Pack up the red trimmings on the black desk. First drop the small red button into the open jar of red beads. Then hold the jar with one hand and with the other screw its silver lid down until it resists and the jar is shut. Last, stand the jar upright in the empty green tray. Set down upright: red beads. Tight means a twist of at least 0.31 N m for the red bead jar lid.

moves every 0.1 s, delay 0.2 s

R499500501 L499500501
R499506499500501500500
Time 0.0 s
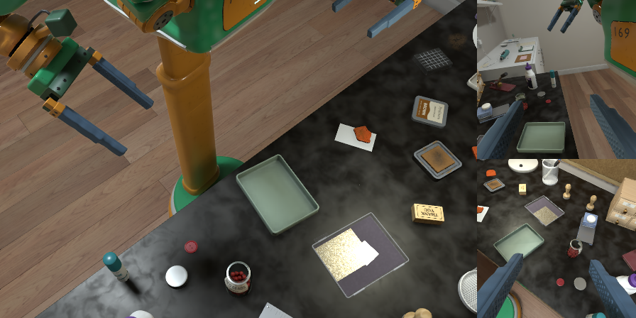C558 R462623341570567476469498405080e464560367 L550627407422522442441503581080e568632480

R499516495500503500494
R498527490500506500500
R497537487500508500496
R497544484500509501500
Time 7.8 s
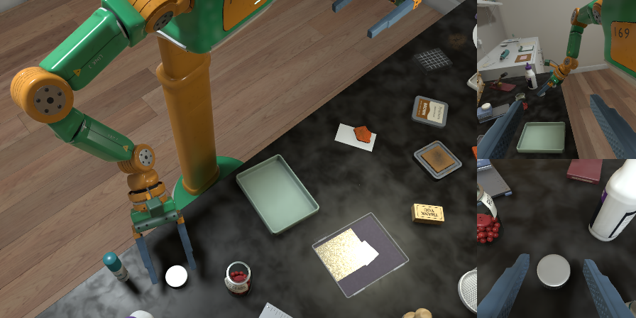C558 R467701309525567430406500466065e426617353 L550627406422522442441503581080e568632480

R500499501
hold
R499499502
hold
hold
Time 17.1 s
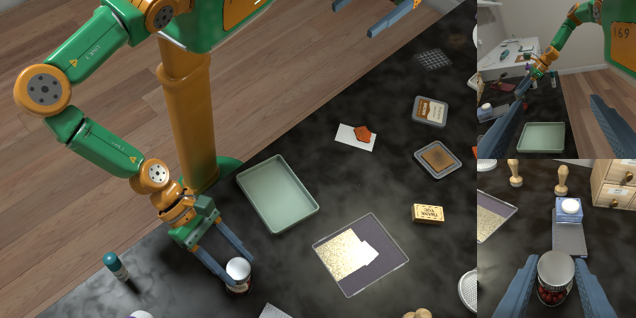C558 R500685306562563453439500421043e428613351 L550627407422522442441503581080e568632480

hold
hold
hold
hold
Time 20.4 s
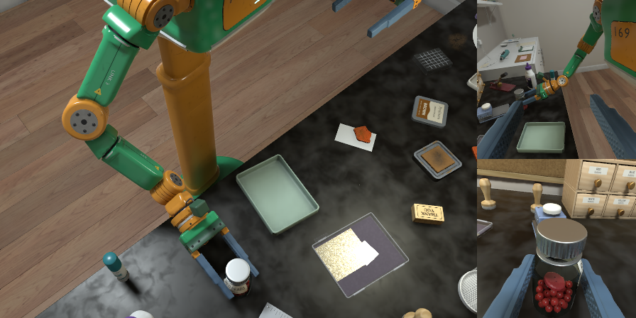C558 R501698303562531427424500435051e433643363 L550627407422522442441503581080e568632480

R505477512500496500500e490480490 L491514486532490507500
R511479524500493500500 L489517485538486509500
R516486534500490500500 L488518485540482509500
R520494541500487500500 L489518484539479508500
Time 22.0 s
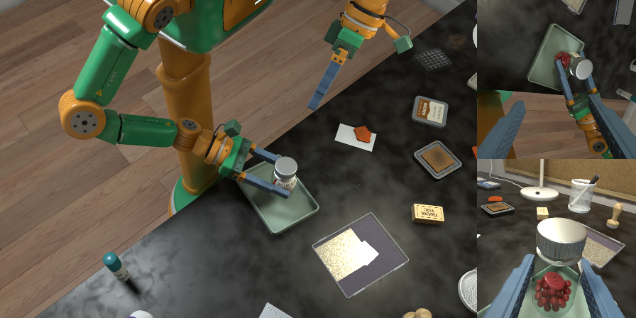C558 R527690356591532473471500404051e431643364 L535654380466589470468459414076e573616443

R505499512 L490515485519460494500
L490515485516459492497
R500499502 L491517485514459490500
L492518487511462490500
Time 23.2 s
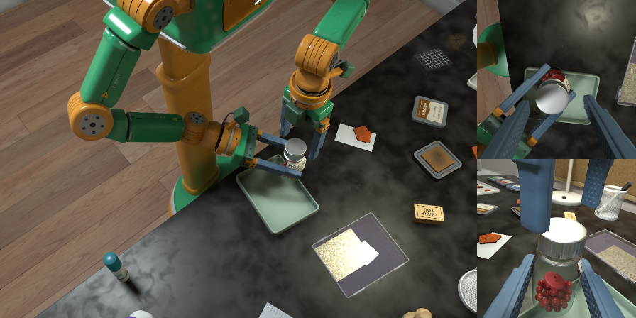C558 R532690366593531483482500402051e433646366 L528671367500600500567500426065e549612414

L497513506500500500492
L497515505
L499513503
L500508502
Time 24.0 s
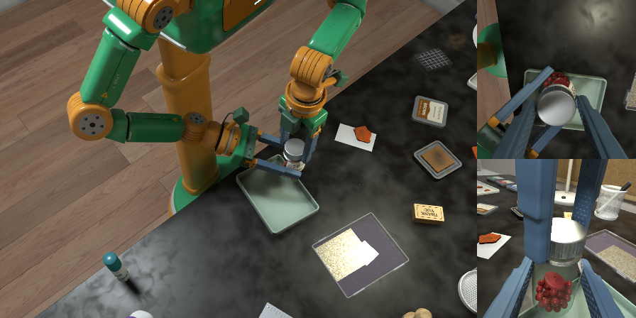C558 R532690366593531483482500402051e433646366 L527678368500600500567500426049e549616414

hold
hold
hold
hold
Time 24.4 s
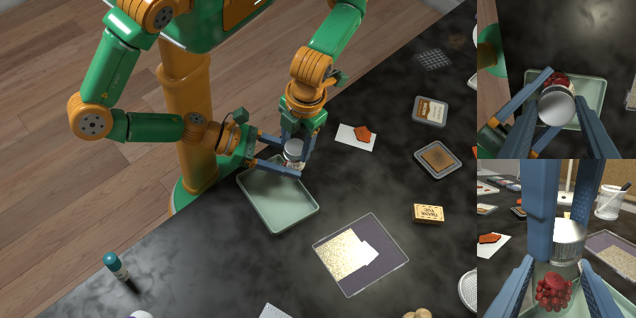C558 R532690366593531483482500402051e433646366 L527678368500600500567500426043e549616414

hold
hold
hold
L499499503
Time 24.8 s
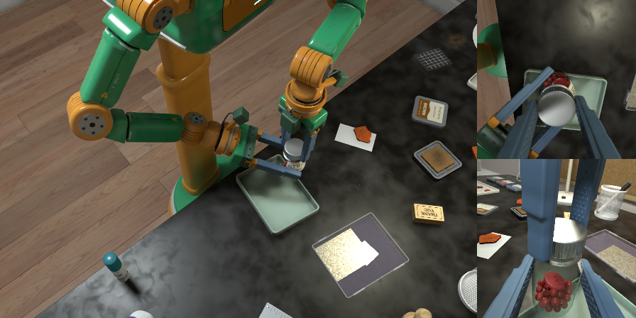C558 R532690366593531483482500402051e433646366 L527678368500600500567500426043e549616414

hold
hold
hold
L500501502500505500500
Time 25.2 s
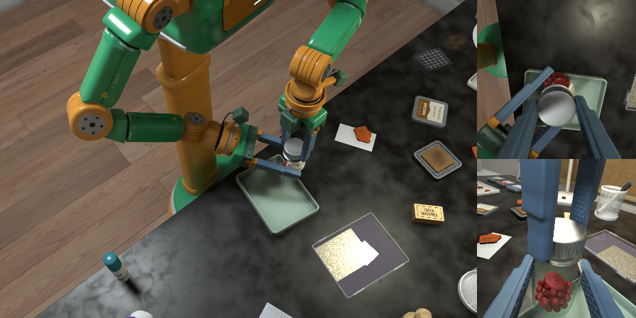C558 R532690366594531483482500402051e433646367 L527678368500600500567500426043e549616415

L500502502500511500500
L499502503500521500500
L499501503500530500500
L499501502500541500500
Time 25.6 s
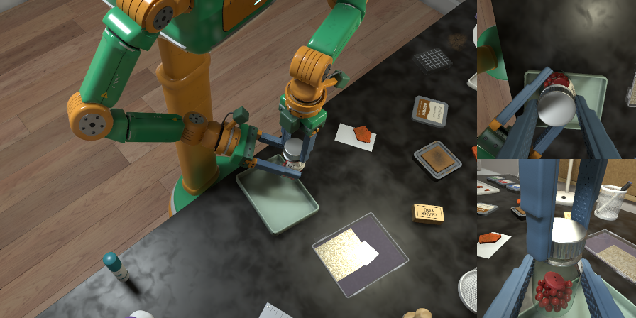C558 R532690366593531483482500402051e433646367 L527678368500600500562500421043e549616415

L500501502500548500500
L500501502500552500500
L500501502500553500500
L499501502500553500500
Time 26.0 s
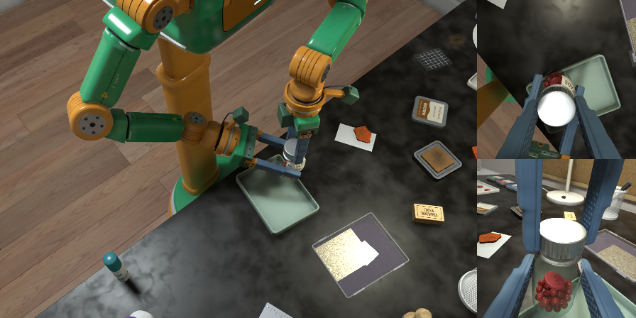C558 R532690366593531483482500402051e433646367 L527678368500600500511500401043e549615414

L499501502500553500500
L499501502500553501500
L499501502500553501500
L500501503500553500500
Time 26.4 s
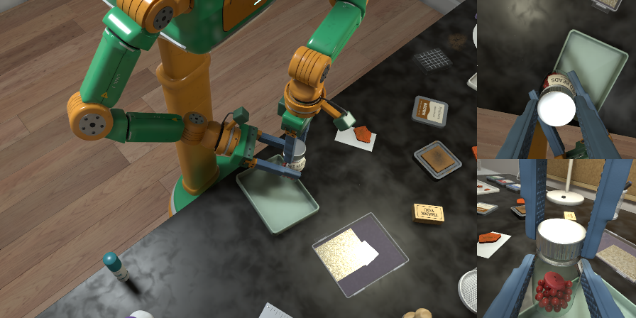C558 R532690366593531483482500402051e433646367 L527678368501600500439500421043e549614414

L500501503501553500500
L499501502501553501500
L499501502501553501500
L499501502501553500500
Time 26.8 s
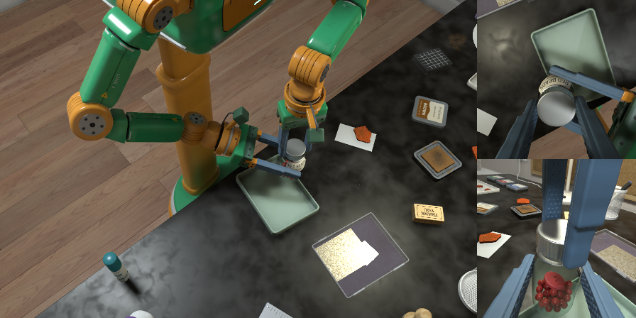C558 R532690366593531483482500402051e433646367 L527678368501600500401501485043e549614414

L499501503501553500500
L499501503501553501500
L499501503501553501500
L499501503501553501500
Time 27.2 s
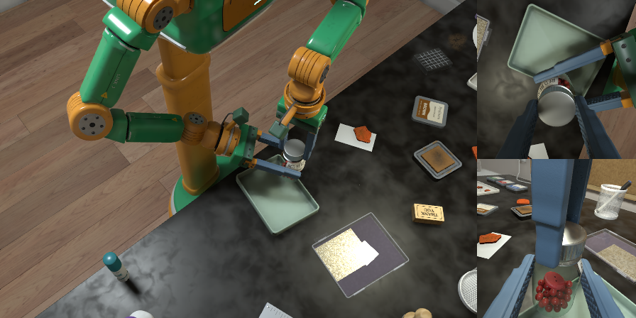C558 R532690366593531483482500402051e433646367 L527678368501600500419501558043e549613414

L499501503501552500500
L499502503501553500500
L499502503501553500500
L499502503501553500500
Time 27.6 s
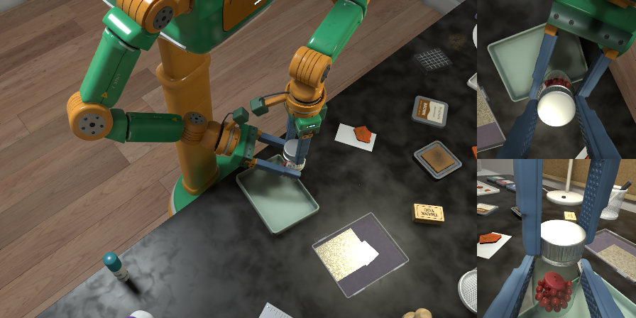C558 R532690366593531483482500402051e433646367 L527678368500600499482501598043e549613414

L499501502501552500500
L499501502501547500500
R500499501500500500500 L499502503501541500500
L499501503501534500500
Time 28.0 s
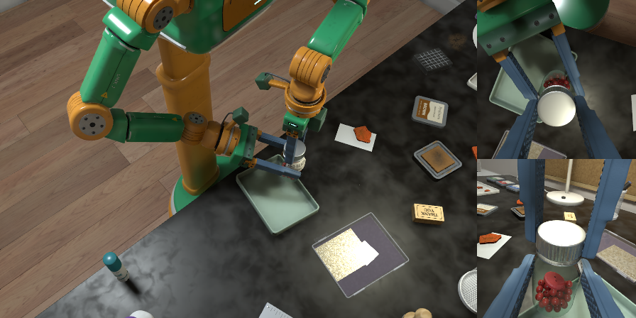C558 R532690366593531482481500402051e433646367 L527679368500600499555500584043e549613414

L500501503500526500500
L501501504500518499500
hold
hold
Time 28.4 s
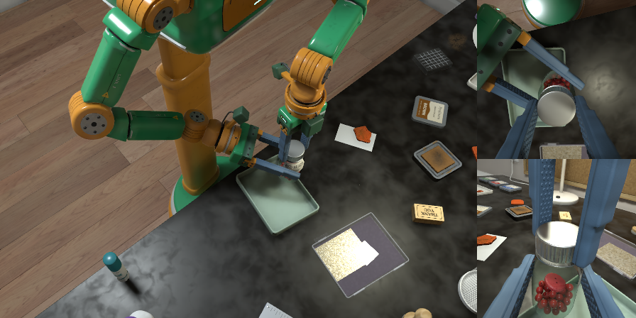C558 R532690366593531478477500403051e433647368 L526679368499600499585502552043e549613414

L500500503501505499512
hold
hold
hold
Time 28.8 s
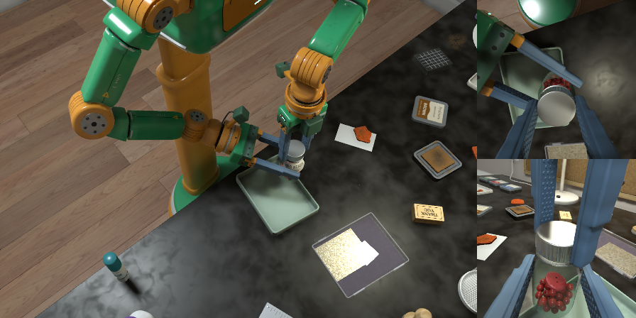C558 R532690366593531479477500403051e433647368 L527679368499600499588501548043e549613414

hold
hold
hold
L500489502500500500506
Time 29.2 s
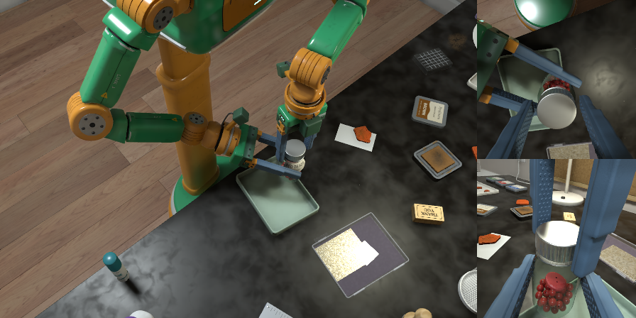C558 R532690366593531483482500402051e433646367 L527679368500600500590500545055e549613414

L500479501498500500510
L500473499491500499500
R499499501 L501472497482500498500
R494498495500502500500 L501476495474500499500
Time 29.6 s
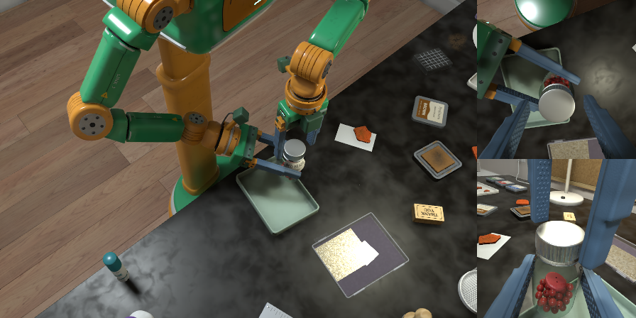C558 R532690366593531483481500402050e433646367 L527675368500600499590501544065e550611415

R488497488500505500500 L501481494470500499500e529498525
R483498482499507500500 L500483494469500499500e525505524
R481499479499507500500 L499483495471501499500
R484502483500505500500 L498486497477501499500
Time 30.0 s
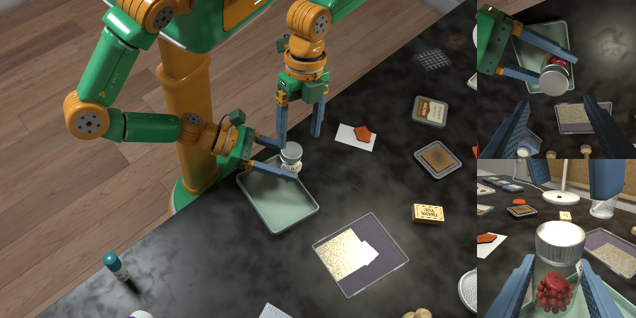C558 R529689363593531480479501402050e431644366 L528665366503594465590513542065e561606423

R489505489 L498490498483500499500
R494504494 L499495499491500500500
hold
hold
